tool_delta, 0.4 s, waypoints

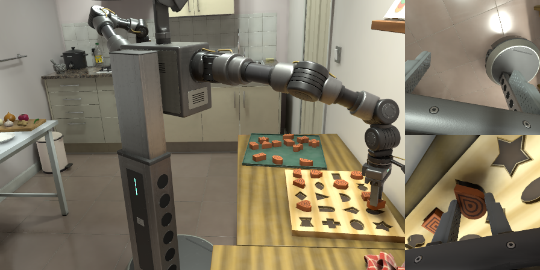R 527 585 954, 2 100 -2, -66 0 -75, 34. L -351 337 2019, 0 100 0, 76 0 -65, 110. Base. Camera 1433, -2 34 94, 100 5 0

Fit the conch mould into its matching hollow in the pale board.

R499500516501503499491 L499499500 B500500500
